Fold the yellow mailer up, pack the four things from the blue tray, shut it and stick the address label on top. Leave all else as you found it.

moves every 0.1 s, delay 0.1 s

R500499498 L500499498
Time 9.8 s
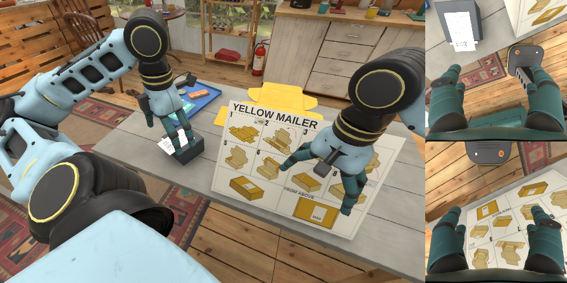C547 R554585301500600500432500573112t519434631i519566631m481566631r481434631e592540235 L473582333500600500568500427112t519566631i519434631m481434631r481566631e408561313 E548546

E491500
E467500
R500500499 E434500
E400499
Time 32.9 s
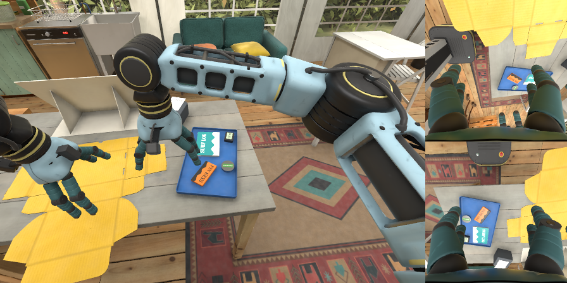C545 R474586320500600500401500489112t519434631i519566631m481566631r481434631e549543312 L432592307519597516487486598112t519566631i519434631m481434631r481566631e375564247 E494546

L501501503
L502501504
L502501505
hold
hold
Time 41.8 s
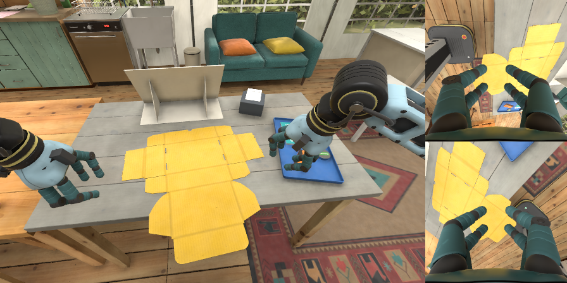C546 R546592324484596523569527433030t519477631i519523631m481523631r481477631e619565276 L433592302519597516486486598029t519523631i519477631m481477631r481523631e376561238 E494546

hold
hold
hold
hold
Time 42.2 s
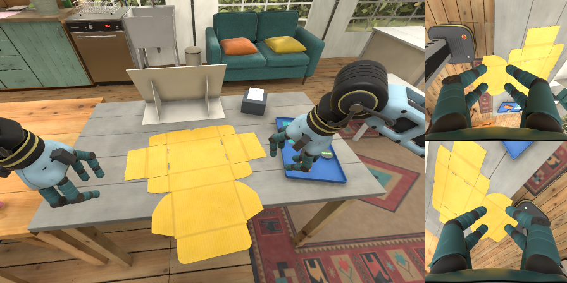C546 R546592324483596522569528433030t519477631i519523631m481523631r481477631e617565275 L432592302519597516486486598029t519523631i519477631m481477631r481523631e374560237 E494546

hold
hold
hold
hold
R490511514501498502500 L504518490499499491500
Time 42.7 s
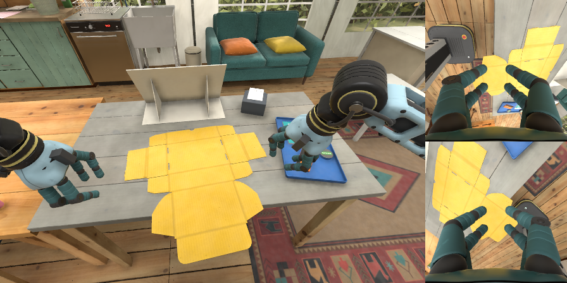C546 R546592324483596522569527433030t519477631i519523631m481523631r481477631e617565275 L432592302519597516486486598029t519523631i519477631m481477631r481523631e374560237 E494546

R479522528502496503500 L507536481498499483500
R470531540502494504500 L509551474497498476500
R467533544503493505500 L509554473497498473500
R467534545503493505500 L509555473497497472500
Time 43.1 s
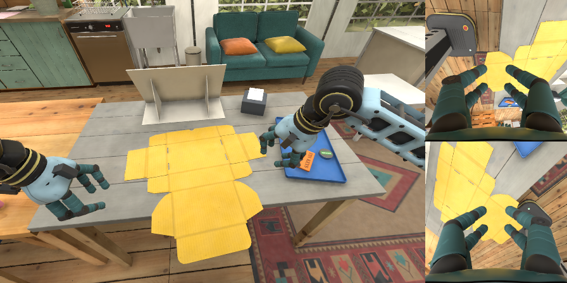C546 R539599333479595522571530436030t519477631i519523631m481523631r481477631e610571283 L435604296536592514483492598029t519523631i519477631m481477631r481523631e373553223 E494546

R467534545504493505500 L510556474498497472500
R467535545504494505500 L510557477500497472500
R467535545504494505500 L510559479503498473500
R467534545504494505500 L510561481505498473500
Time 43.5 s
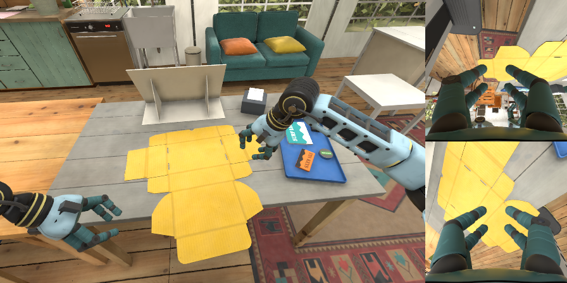C546 R528610349472593522574536442030t519477631i519523631m481523631r481477631e599577291 L440622289564576513480500598029t519523631i519477631m481477631r481523631e374550219 E494546

R467534545505493505500 L510562482506498474500
R467534545505493505500 L511563484506498474500
R468534545505494505500 L514562485507499475500
R468534545504494505500 L521560490506498477500
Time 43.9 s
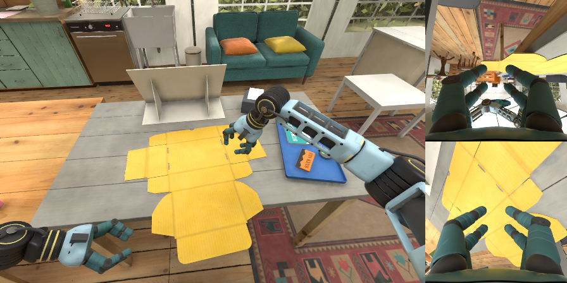C546 R516622364465591522576541450030t519477631i519523631m481523631r481477631e586582297 L444642283584551517479501598029t519523631i519477631m481477631r481523631e374563225 E494546

R468534545504494506500 L528556495506497480500
R468533545504494506500 L537550502505497484500
R470532543505494505500 L541542507504496487500
R478522530504496503500 L533527507e520539515
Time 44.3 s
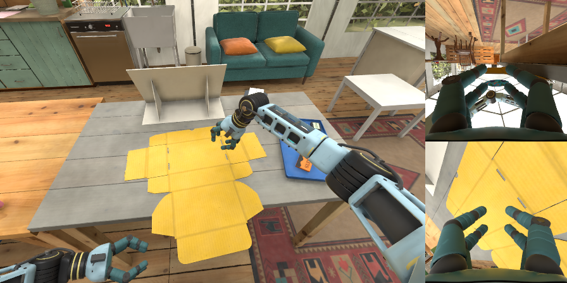C546 R505634379458588521577547456030t519477631i519523631m481523631r481477631e566582302 L454660282593529522477500597029t519523631i519477631m481477631r481523631e380584232 E494546

hold
L507504500500499500500
hold
hold
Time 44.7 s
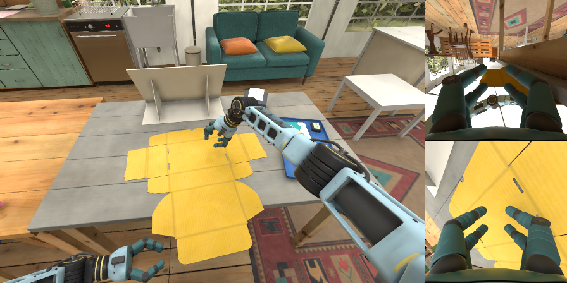C546 R501638384456587522577550460030t519477631i519523631m481523631r481477631e558580303 L460665284594524524475500597029t519523631i519477631m481477631r481523631e383589234 E494546

hold
hold
hold
L501498498
L501498497
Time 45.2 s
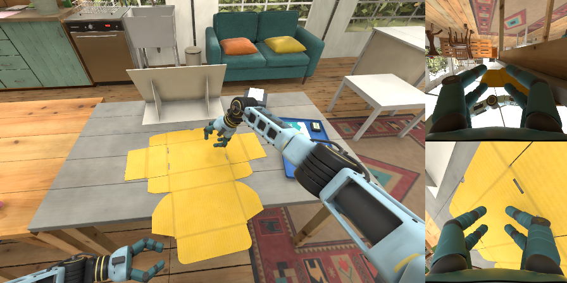C546 R501638385456587523577550460030t519477631i519523631m481523631r481477631e558580303 L460665284594524525475500597029t519523631i519477631m481477631r481523631e383589234 E494546

hold
hold
hold
R501517499 L513500505500499500500
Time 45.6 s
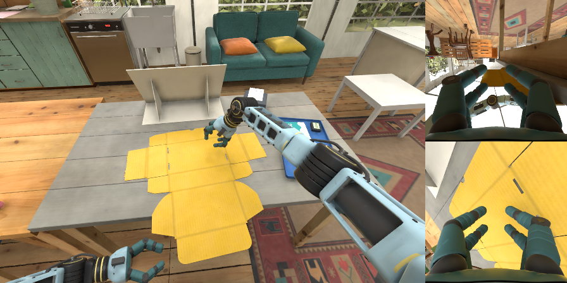C546 R501638385456587523577550460030t519477631i519523631m481523631r481477631e558580303 L460665283594524525475500597029t519523631i519477631m481477631r481523631e383589234 E494546

R501532499 L526501512
R501537498 L536502517500498500500
R501529498 L538502518500497500500
R501516498 L536499516
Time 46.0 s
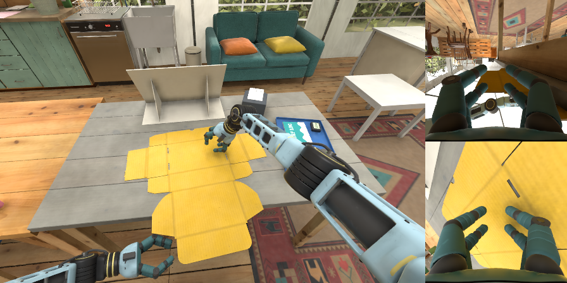C546 R501648385456587523577550460029t519477631i519522631m481522631r481477631e551581302 L469665288594524526473500596029t519523631i519477631m481477631r481523631e386593237 E494546

L533493515500497500500
Ri500504501m500504501 L527478514500496500500
Ri500506502m500506502 L521462513501496499500
Ri500507502m500507502 L513446511501496499500
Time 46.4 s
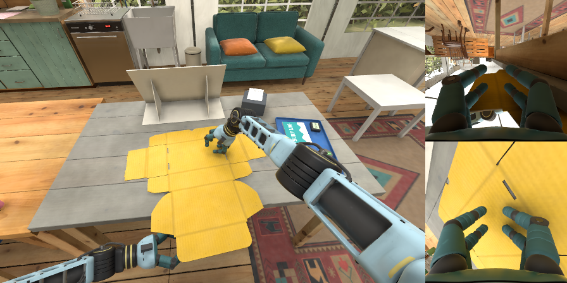C546 R501649385456587523577550460025t519477631i519518629m481518629r481477631e547580303 L479660294593523530469500595029t519523631i519477631m481477631r481523631e387595239 E494546

Ri500508503m500508503 L506438512501496498500
Ri500509503m500509503 L503435516501495497500
Ri500510503m500510503 L501436522501495496500
R500505498i500510503m500510503 L501439531502495496500
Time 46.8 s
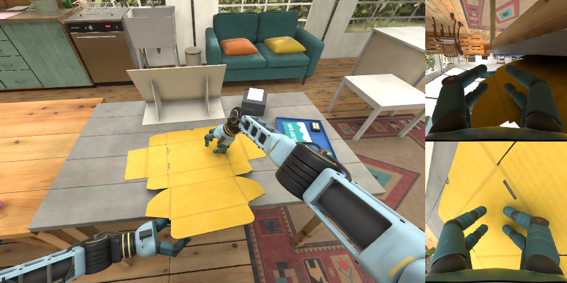C546 R501649386456587523577550460026t519477631i519519630m481519630r481477631e547580303 L480639299591521535464500593029t519523631i519477631m481477631r481523631e382586238 E494546

Ri500511503m500511503 L501444538502494496500
Ri500512503m500512503 L502449545502493497500
L503453550501492498500
Ri500513503m500513503 L504457554500491501500
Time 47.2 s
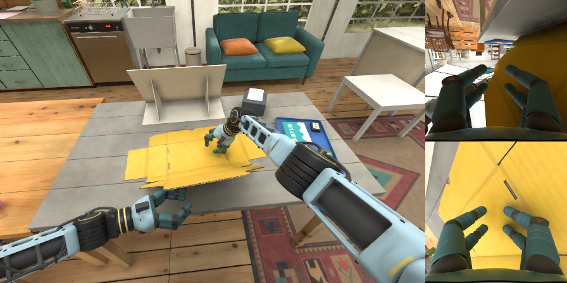C546 R501649386456587523577550460027t519477631i519520630m481520630r481477631e547580303 L481621313589517542457500590029t519523631i519477631m481477631r481523631e380582242 E494546

Rm500513503 L504464551498491504500
Ri500514503m500514503 L502484522499496503500
Ri500514502m500515503 L500506489501502499500
Ri500515502 L498525463502506497500e497512477
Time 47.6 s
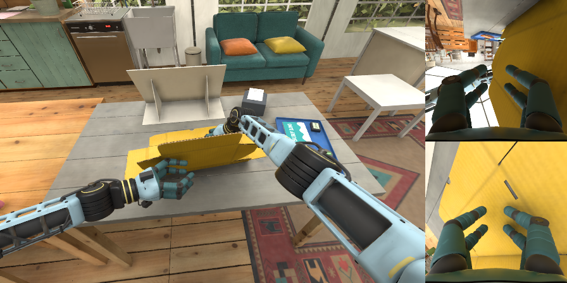C546 R500649386456587523577550460027t519477631i519520631m481520631r481477631e547579303 L481614323586519547452500588029t519523631i519477631m481477631r481523631e381579248 E494546

Ri500515502m500515503 L497534454501508497500r500501500
Ri500516503m500516503 L498538453500508499500
L498538456499507501500
Rm500516503 L499528468500505502500
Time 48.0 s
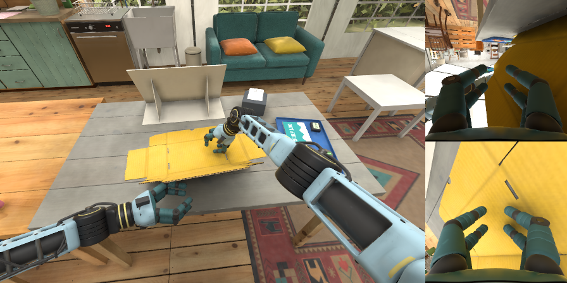C546 R501648386456587523577550460028t519477631i519521631m481521631r481477631e547579303 L481626308590517540459500591029t519523631i519477631m481477631r481523631e380582240 E494546

Ri500516502m500517502 L500516483
Ri500516502 L501506494
Ri500517502 Lr500501501
Rm500517503
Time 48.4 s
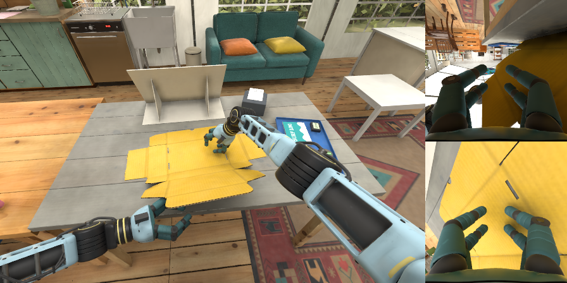C546 R501648386456587523577550460029t519477631i519522631m481522631r481477631e548579303 L480630303591518538462499592029t519523631i519477631m481477631r481524631e380583238 E494546

hold
Rm500517503
Ri500517502m500518503
L502500501r500500499
hold
Ri500517502 Lr500499499
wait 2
R512493499499505500500i500518502m500519502 L509502500501500497500
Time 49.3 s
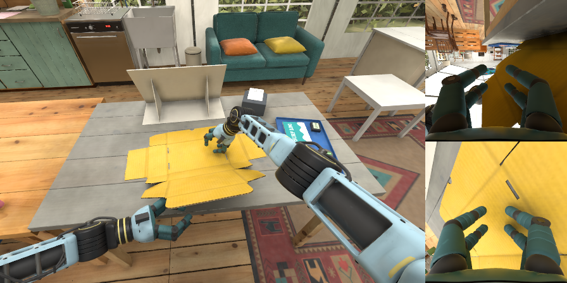C546 R500648386456587523577550460030t519477631i519523631m481522631r481477631e548579303 L481630303591518538462499592029t519523631i519477631m481477631r481523631e380583239 E494546

R524481500498510499500 L516503501502500495500
R543479502497518497500m500517502 L523505501503500493500
R556485504495523496500i500500501m500502500 L525505501503500492500
R564492505495527495500i500488499m500488499 L524505500503500491500
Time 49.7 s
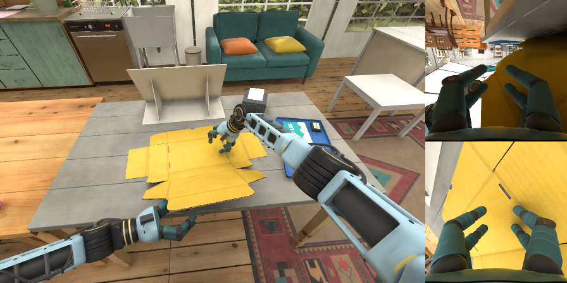C546 R509643386461588526572547450046t519477631i519538633m481539633r481477631e564582302 L486631303592512538462500592029t519523631i519477631m481477631r481523631e384590238 E494546

R566496506494529495500i500486498m500485498 L523505500503500491500
R566498507494530495500i500489498m500488498 L523505501503499492500
R564501508494529495500 L524505501504499492500
R554510507495524496500 L524505501504499492500
